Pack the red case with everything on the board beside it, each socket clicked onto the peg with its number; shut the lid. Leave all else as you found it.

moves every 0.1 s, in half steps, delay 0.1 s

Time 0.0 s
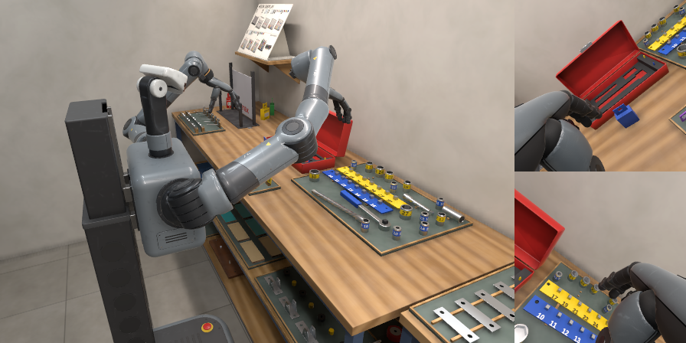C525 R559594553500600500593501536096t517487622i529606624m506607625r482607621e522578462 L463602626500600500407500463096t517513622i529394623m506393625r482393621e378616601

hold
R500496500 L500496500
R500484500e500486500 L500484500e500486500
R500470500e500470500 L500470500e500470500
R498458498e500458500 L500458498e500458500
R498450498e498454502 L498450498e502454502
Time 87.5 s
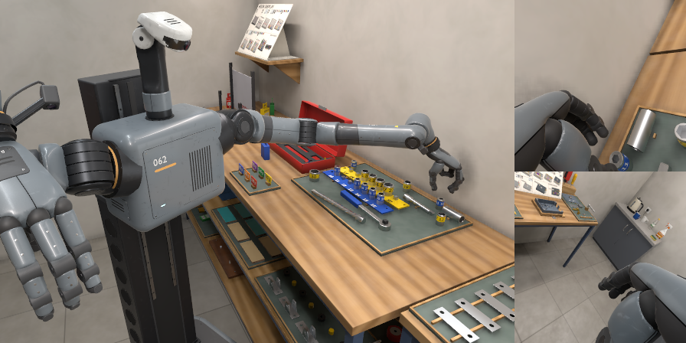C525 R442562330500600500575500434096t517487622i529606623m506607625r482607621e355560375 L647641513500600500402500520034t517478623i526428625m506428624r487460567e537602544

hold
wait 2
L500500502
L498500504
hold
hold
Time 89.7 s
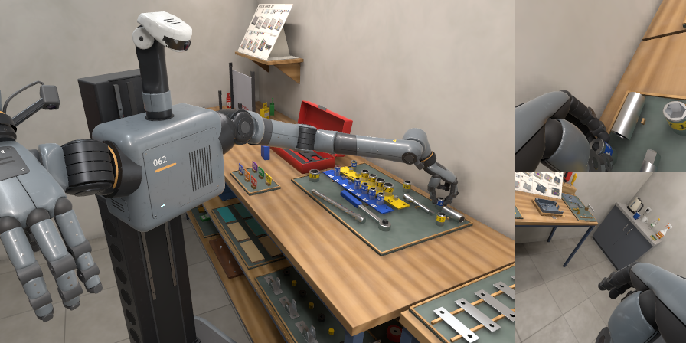C525 R442563330499600500575500434096t517487622i529606623m506607625r482607621e355560375 L646653513500600500402500520013t516466623i525438624m506436624r487460564e536607543

L482424502t506465483i498519493r500500497
L468412512t507463481i498521492m500519491r500500497
L442432536500498500500t508459476i498523490m500521489r500500497
L418466560498494500500t509455472i498525488m500523487
R500498502 L408492574498494500500t509453470i498527488m500524487r500499498
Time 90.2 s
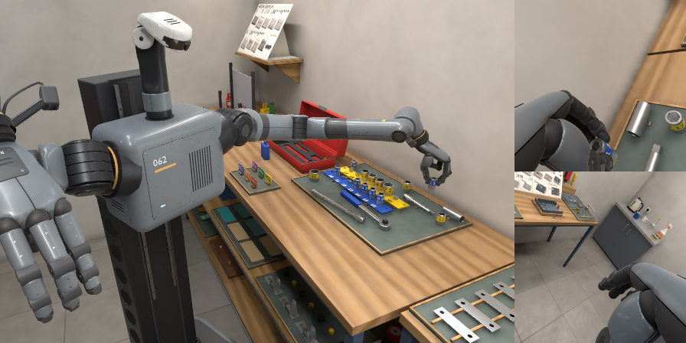C525 R442563330499600500575500434096t517487622i529606623m506607625r482607621e355560375 L634635520501600500402501517012t516465623i525438624m506436624r487460559e526601557

L406504580500494500500r500499498
L406508580500494500500m500525486e400526554
L406508578500494500500
L406508578500494500500t511454470r500499499
R498500500 L406508580500492500500
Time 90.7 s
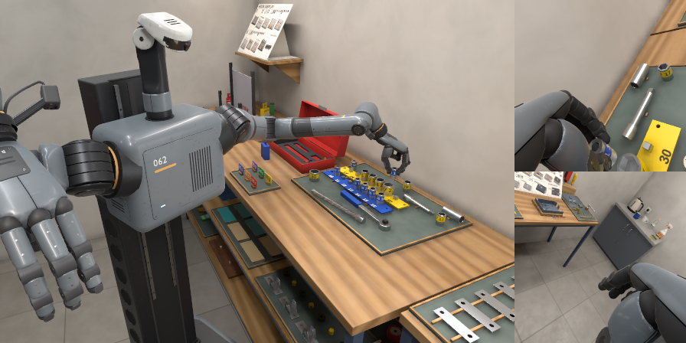C525 R442562330499600500575500434096t517487622i529606623m506607625r482607621e355560375 L612636539503600499401503512012t514466623i525439624m506436624r487459557e505606569

L406508580500492500500e392518518
L406508580500494500500e392510512
L408508576500494500500e396514502
L414508572500494500500e412534484
L432506558500496500500t512454470i498526487r500499500e434536478
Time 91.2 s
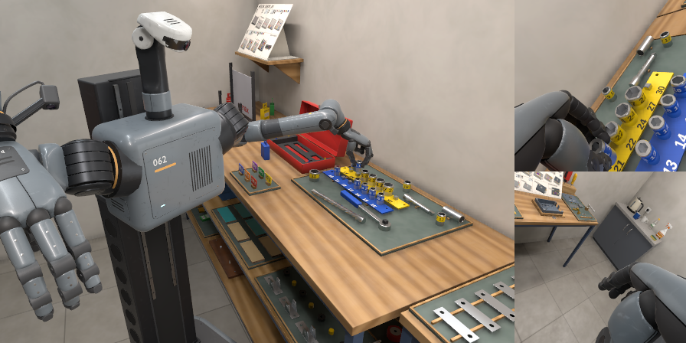C525 R442563330499600500575500434096t517487622i529606623m506607625r482607621e355560375 L587638559504600499400504506012t514465623i525438624m506435624r486458556e477612572

L452506540498496500500e458528480
L474504522e480516488
Le496508494
hold
hold
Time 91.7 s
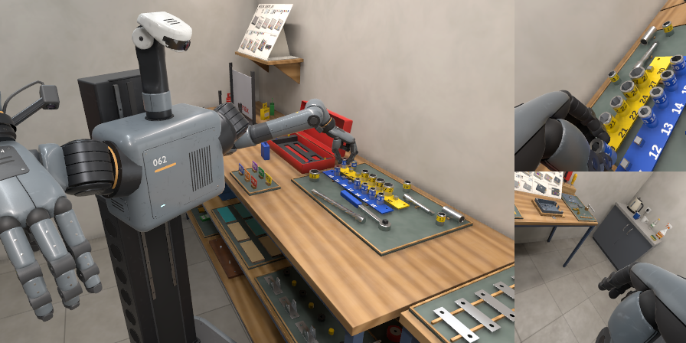C525 R442562330500600500575500434096t517487622i529606623m506607625r482607621e355560375 L578639566505600498400505504012t515465623i525438624m506436624r486457556e466618568

L500504498498492500500
L500508496496484500500
L500510496494482500500
L500508496494482500500
L500506498t513454470i498527487
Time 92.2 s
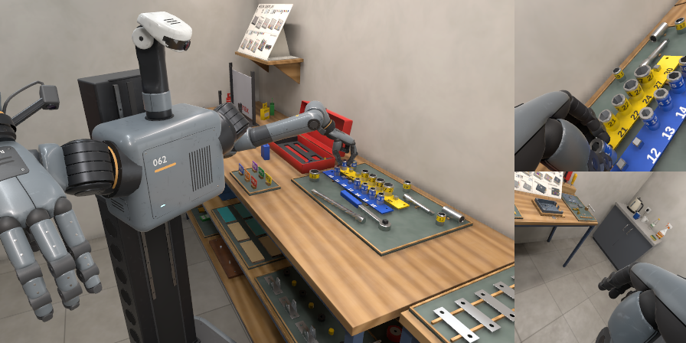C525 R442562330499600500575500434096t517487622i529606623m506607625r482607621e355560375 L578641566505600495400505493012t515465623i525438624m506436624r486457556e466620567

hold
hold
hold
hold
Lt507454470i498528486m500523487
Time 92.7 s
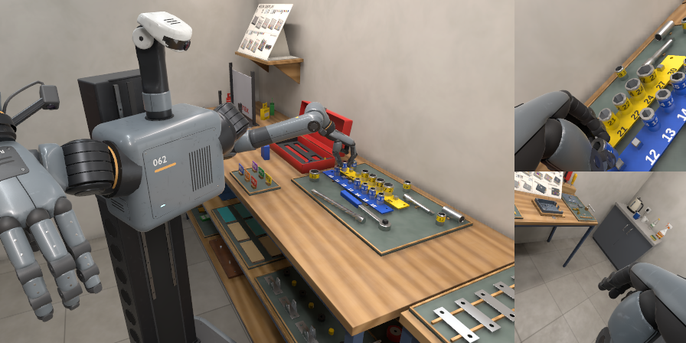C525 R442562330500600500575500434096t517487622i529606623m506607625r482607621e355560375 L578641566505600495401504490012t520466623i525437625m506437624r486457556e466621566

L500498498
hold
L500498498
Lt506454471
hold
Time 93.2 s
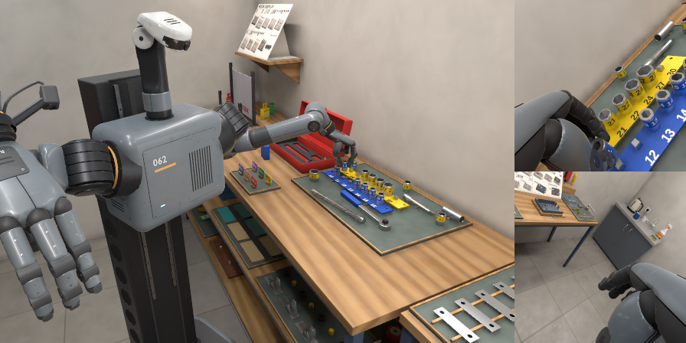C525 R442562330500600500575500434096t517487622i529606623m506607625r482607621e355560375 L578641565505600495401504490012t520466623i525437624m506437624r486457556e466621566

L500502500
L500514500500498500500
L500526502500498498500
L500532502
L500532500
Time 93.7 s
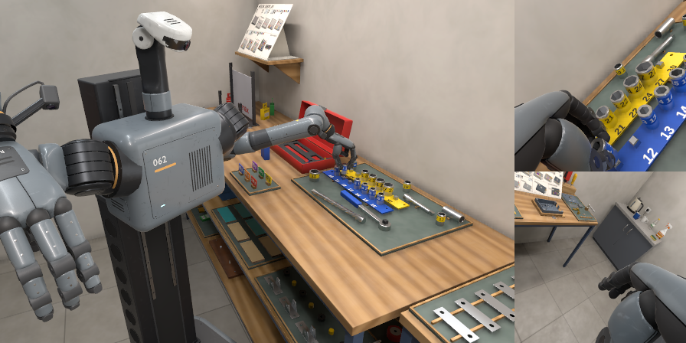C525 R442562330499600500575500434096t517487622i529606623m506607625r482607621e355560375 L578646565506600495401505489012t519466623i525437624m506437624r486457556e465623565

L500528500t506454472
L498528500
L498534502498500502500
L500538504t506453469i498527487m500523487
L500542504
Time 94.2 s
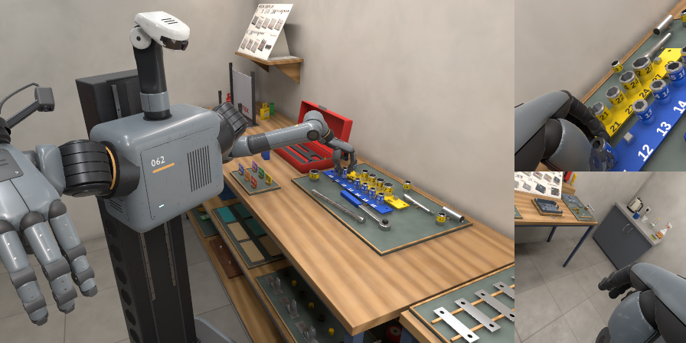C525 R441563329500600500575500434096t517487622i529606623m506607625r482607621e355560375 L579648565508600495401507490012t519465623i525437625m506436624r486457556e464624564

L498542508
L498542510
R510496508 L498540512
Lt507456471
hold
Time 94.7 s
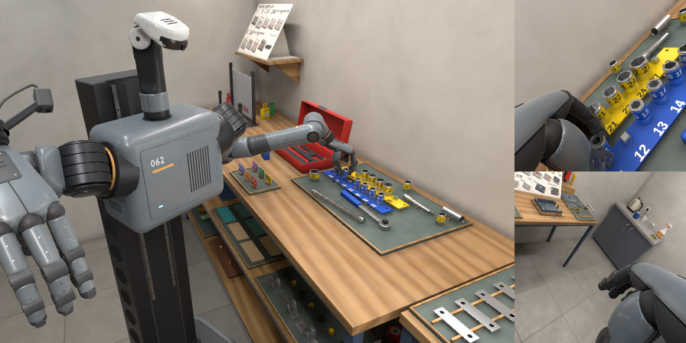C525 R441563329500600500575500434096t517487622i529606623m506607625r482607621e355560375 L579649564508600495401508490012t518463622i525435625m506435623r486457556e464625563

R510494508
hold
L498534512
L498512512
L496490514494500502500
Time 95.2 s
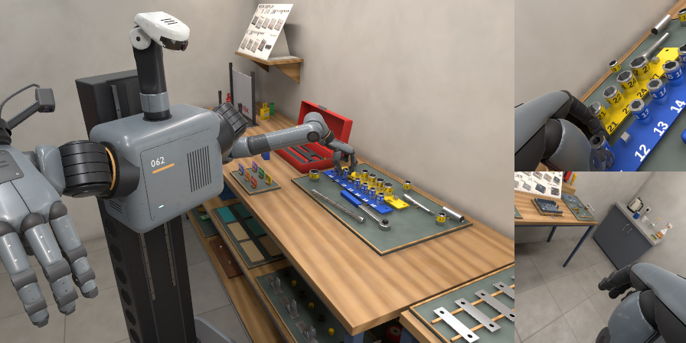C525 R441563329500600500575500434096t517487622i529606623m506607625r482607621e355560375 L578649564507600495401506490012t519463622i525435625m506435623r486457556e464624564

L492488520474512488500
R498498502 L488486524458522474500
R492502498 L488488514468518478500
hold
R500500498 L502500498498500498500
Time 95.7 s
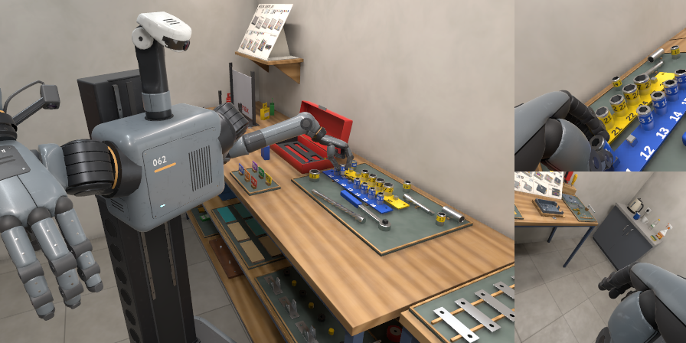C525 R441562330500600500575500434096t517487622i529606623m506607625r482607621e355560375 L576646568518594472402518499012t518463622i525435625m506435624r486457556e460626562

hold
R500500500
hold
L500500500502500500500
L504500494512498502500
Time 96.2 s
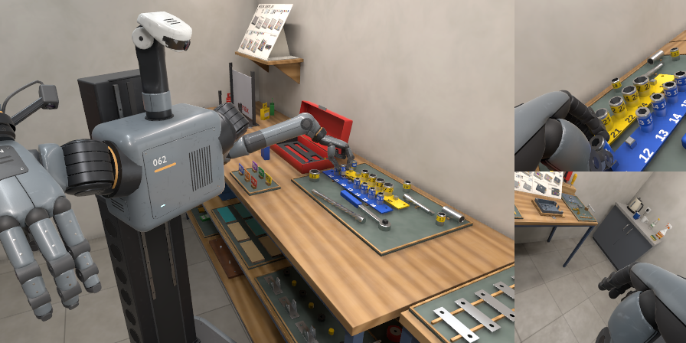C525 R441562330500600500575500434096t517487622i529606623m506607625r482607621e355560375 L577647567518594472402518498012t518463622i525435625m506434624r486457556e460626561

L508500486520498502500
L506498488516498500500
hold
R500500500 L498500502
R502500502
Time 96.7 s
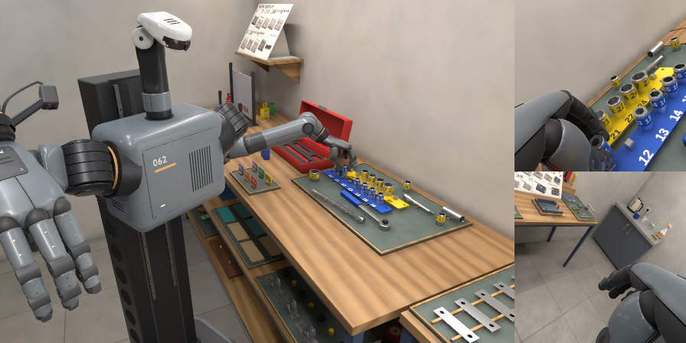C525 R441562330499600500575500434096t517487622i529606623m506607625r482607621e355560375 L578647566518597482402518499012t518463622i525435625m506434624r486457556e460625562

hold
hold
hold
L498500502
L496498502500498502500
L494498504
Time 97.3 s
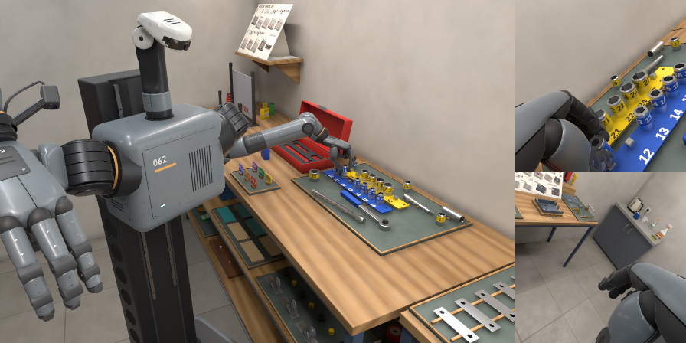C525 R442562330499600500575500434096t517487622i529606623m506607625r482607621e355560375 L578647566518597482402518499012t518463622i525435625m506434624r486457556e460625562

L496498502502500502500
R498500498
hold
hold
hold
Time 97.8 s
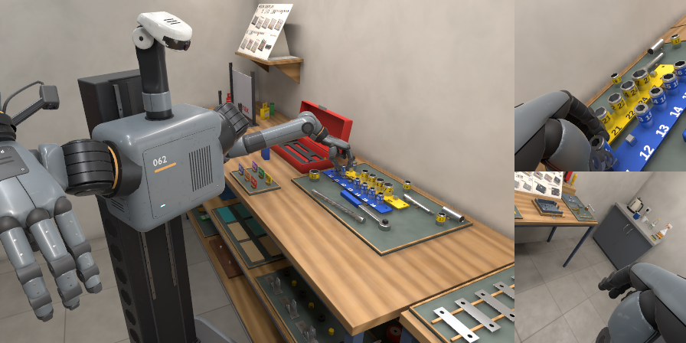C525 R442562330500600500575500434096t517487622i529606623m506607625r482607621e355560375 L577647567516597483401516498012t518463622i525435625m506434624r486457556e460625562

hold
L502498498
L502496496
L502498498498498500500
hold
L498500500500500500500
hold
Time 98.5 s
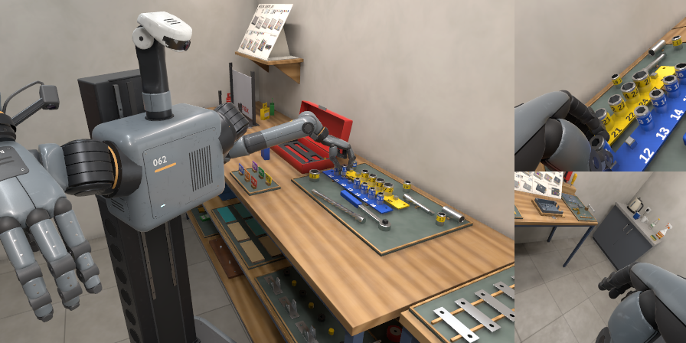C525 R442562330499600500575500434096t517487622i529606623m506607625r482607621e355560375 L578646566516597483401516497012t518463622i525435625m506434624r486457556e460625562

hold
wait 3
L498498502502500498500
hold
hold
hold
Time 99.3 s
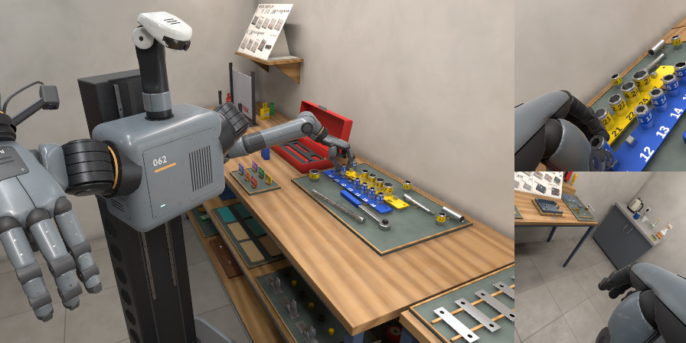C525 R442562330499600500575500434096t517487622i529606623m506607625r482607621e355560375 L577646566517597484401517498012t518463622i525435625m506434624r486457556e459625562

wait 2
L500500500498502500500
hold
L500500500500500502500
hold
L500500500500500500500
hold
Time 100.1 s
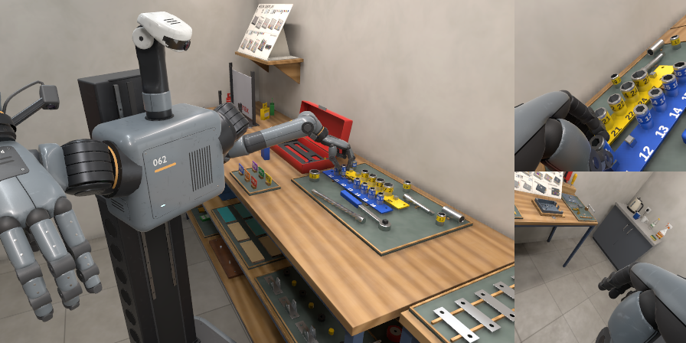C525 R442562330499600500575500434096t517487622i529606623m506607625r482607621e355560375 L577646566516597483401516498012t518463622i525435625m506434624r486457556e460625562

L500500500
L500508500
L500518500
L500522500
L500522498500498500500
L500522500
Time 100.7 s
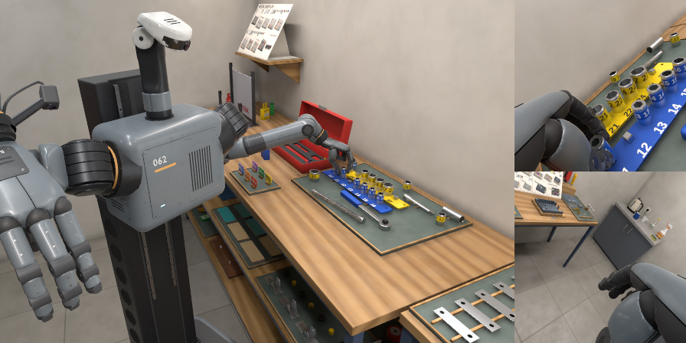C525 R442562330500600500575500434096t517487622i529606623m506607625r482607621e355560375 L577650566517597483401517498012t518463622i525435625m506434624r486457556e459626561

L502524502500500500500t509456471i498529488m500526487
L500528502
L500532500
L502534500t506456471i498529487m500525488
L502532500
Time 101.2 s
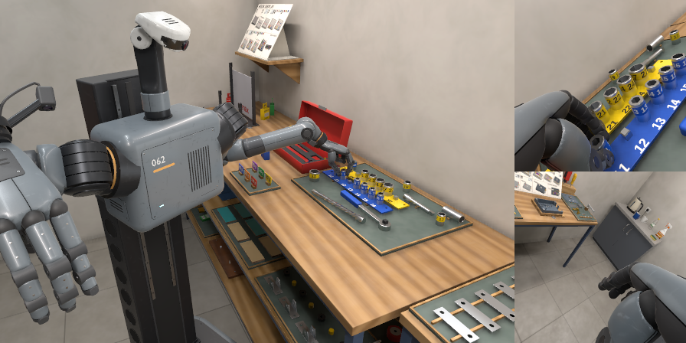C525 R441563329500600500575500434096t517487622i529606623m506607625r482607621e355560375 L577652566518597484402518498012t519463622i525435625m506435624r486457556e459627560

L502534500
L502536500
hold
hold
L502518502
L502502502t504465481i498523492m500519492
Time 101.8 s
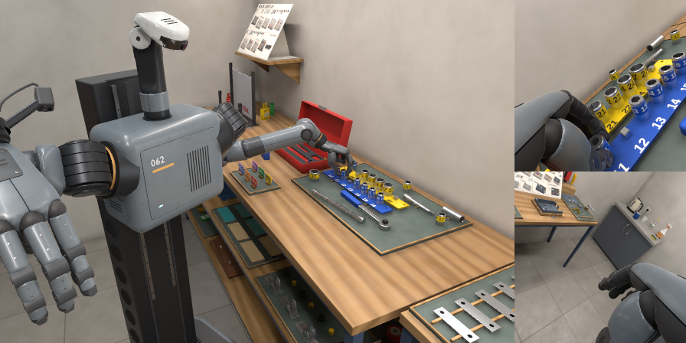C525 R441563329500600500575500434096t517487622i529606623m506607625r482607621e355560375 L577652566519597484402519498011t519463622i525435625m506435624r486457556e459627560

L502500500t501487496i499508498m500507498
Lt500500499i500499500m500499500
R500500500 L498502500t500500499i500498500
Lt500501500i500498500m500498500
Lt500501500i500499500m500498500
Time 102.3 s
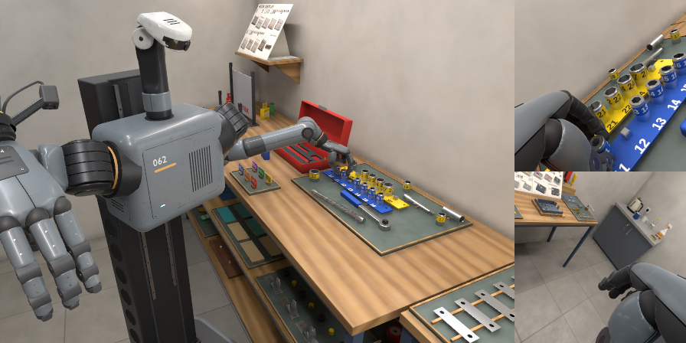C525 R442562330500600500575500434096t517487622i529606623m506607625r482607621e355560375 L577651566517597483401517498017t519466622i525433625m506432624r486457556e459627560

Lt500507500i500496499m500495499r500501502
Lt499511501i500496499m500493500r500501505
Lm500495500r500501505
Lt499505501i500501500m500500501r500501505
Li500501500m500503500r500501505
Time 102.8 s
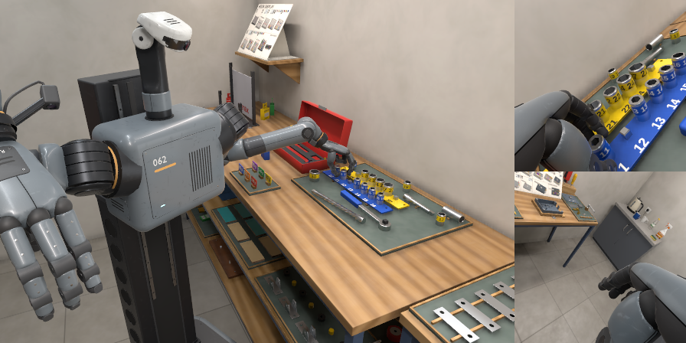C525 R442562330500600500575500434096t517487622i529606623m506607625r482607621e355560375 L577652566517597483401517498032t518475623i526429624m506426624r487458561e459627560

Lm500504500r500501504
L500496502t499500500m500503500r500501503
L500474500
L506450498500498500500t500503500i500496500m500497500
L534440486502490504500
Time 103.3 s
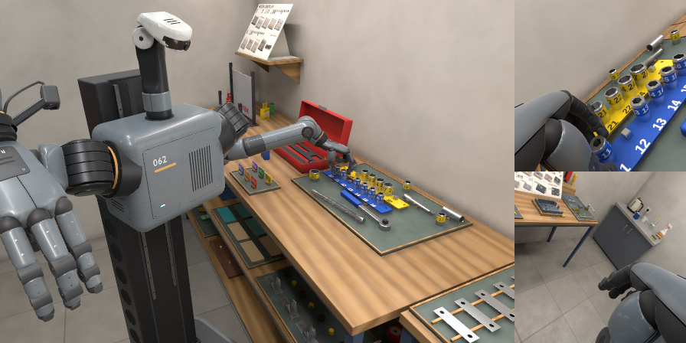C525 R442562330499600500575500434096t517487622i529606623m506607625r482607621e355560375 L577648566517597483401517498031t517477623i526430624m506430624r487460566e460625562

R498500500 L568444470504480510500t500503500
L600470456506470514500
L618496448506464514500
L624506446508462514500
L624506446508462514500
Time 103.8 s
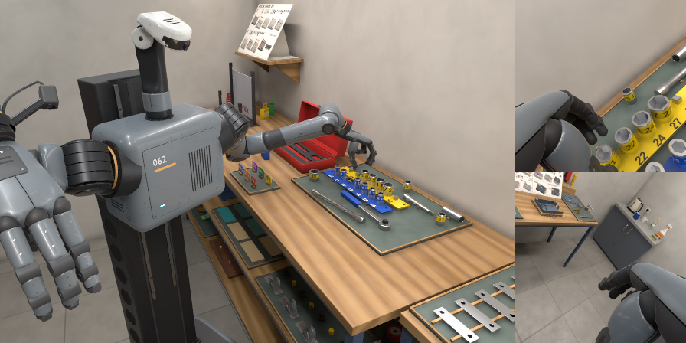C525 R442562330500600500575500434096t517487622i529606623m506607625r482607621e355560375 L597639558510599489403508478037t517480623i526426624m506426624r487460566e483623566

L622506448508464514500
L616506452508466514500
R502500500 L592504464506472512500
L564502476506480506500
L532502488504488502500
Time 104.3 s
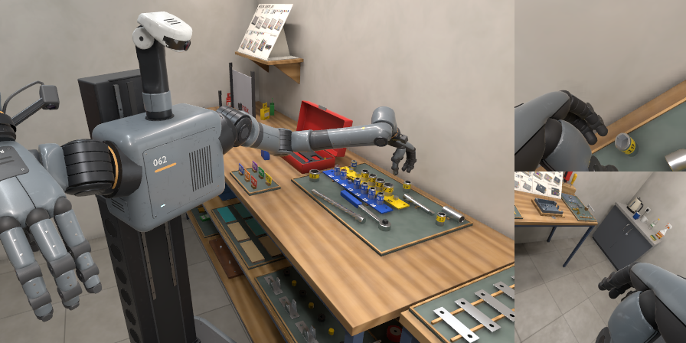C525 R442562330499600500575500434096t517487622i529606623m506607625r482607621e355560375 L627640546499600498414498449038t517480623i526426624m506426624r487460567e520614555

hold
hold
L500502498
hold
L502506496
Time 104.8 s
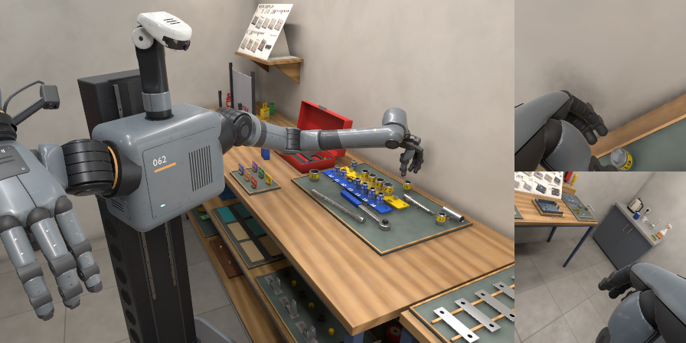C525 R442562330500600500575500434096t517487622i529606623m506607625r482607621e355560375 L631641545498600500417498444038t517480623i526426624m506426624r487460567e525612552

R498500500 L500524496500502498500
R498500500 L500546494500502496500t500497500i500502500m500502500
L500560496t500495500i500504500m500504500
L500558500500500498500t500495500i500504500m500504500
L500536500t500496500i500504500m500504500
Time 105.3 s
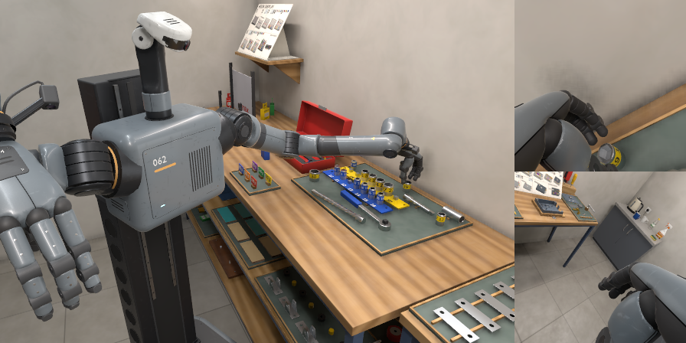C525 R442562330500600500575500434096t517487622i529606623m506607625r482607621e355560375 L631649543499600500416499445033t517478623i526428624m506428624r487460567e524616551

L500512500t500497500i500504500m500504500
Lt500497500i500504500m500504500
Lt500497500i500504500m500505500
Lt500497500i500504500m500505500
Lt500501500i500504500m500499500
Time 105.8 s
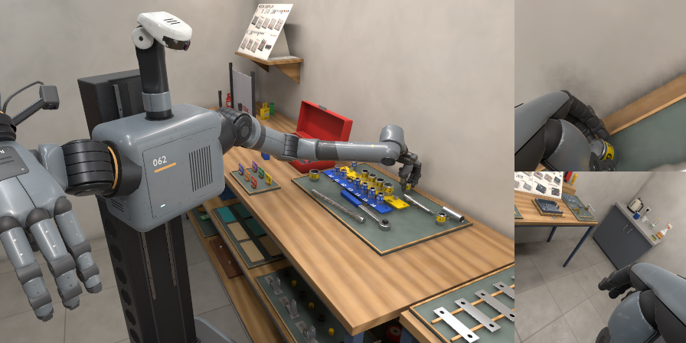C525 R442562330500600500575500434096t517487622i529606623m506607625r482607621e355560375 L632654543500600500416500445022t517473623i525434624m506434625r487460567e523618551

Li500505500
L500496500t500498500i500500499m500502500
L500478500t502479494i499508497m500511496r500500499e504488506
L498454502t504466487i499513495m500517493r500500497e504478512
R500500500 L484428514500504500500t503472489i499512496m500514494e492478522
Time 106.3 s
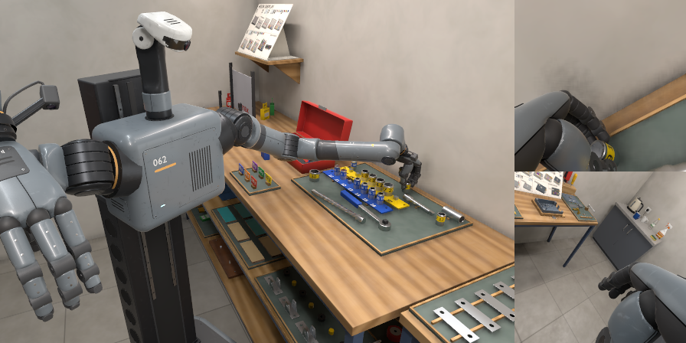C525 R442563330499600500575500434096t517487622i529606623m506607625r482607621e355560375 L632652543500600500416500445019t517472624i525437624m506435625r487460566e523617551

L464418526500512500500t503469487i499515495m500517492r500500497e474482534
L438442546500524498500t504465484i499518494m500520491r500500497
L416472564500532498500t505461480i498520492m500522489r500500497
L404490576500536498500t506457476i498522490m500524487r500500497
L402496578500538498500t508453471i498525488m500527485r500500497
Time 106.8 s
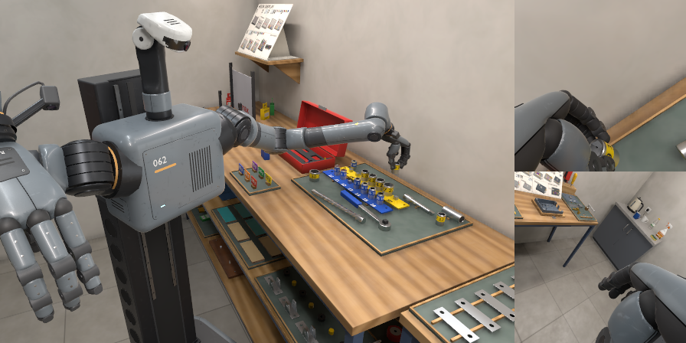C525 R442563330499600500575500434096t517487622i529606623m506607625r482607621e355560375 L619637553501600499409501459016t517469623i525438624m506435625r487460561e511615561

L406500574500538498500t508454472e394510530
R498500498 L414502564502534498500r500499498e406502522
L436512548502524498500
L460522532500514500500
L482516514r500499499
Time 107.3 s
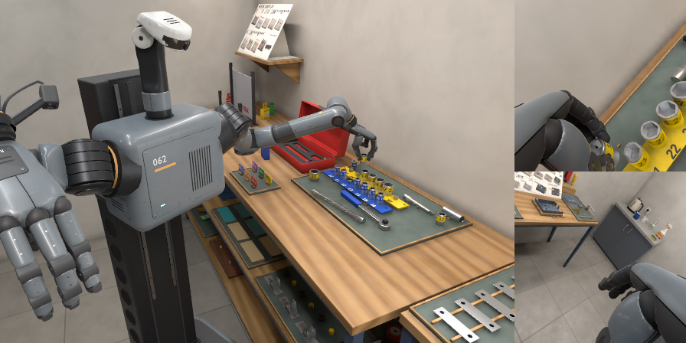C525 R441562330500600500575500434096t517487622i529606623m506607625r482607621e355560375 L596638570504600499401504488016t516469623i525438624m506435625r487459558e485618568

L496506504
hold
hold
L500500500
L500514500502500500500
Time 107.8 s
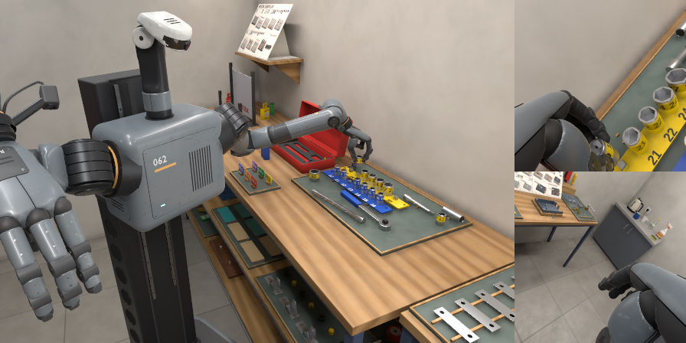C525 R442562330499600500575500434096t517487622i529606623m506607625r482607621e355560375 L594640572503600499400503491016t516469623i525438624m506435625r487458557e483619568

L502530500504502500500
R502500500 L500536500
L498536500502500500500
L498534502
L500530500
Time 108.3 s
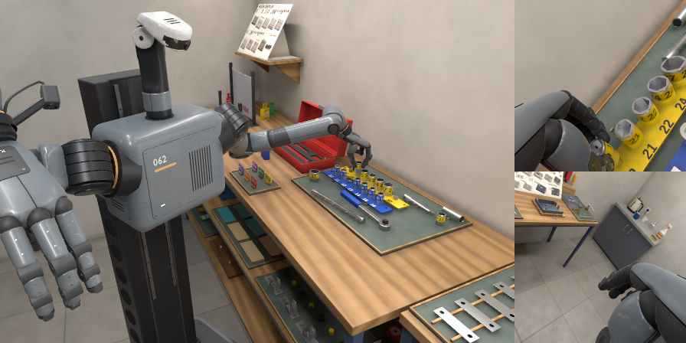C525 R442562330499600500575500434096t517487622i529606623m506607625r482607621e355560375 L594648572503600501400503492016t516469623i525438624m506435625r487458557e481622567

L500528502
L500534504
L500536504
L500540504t508454472i498524489m500526486r500499499
L500542504
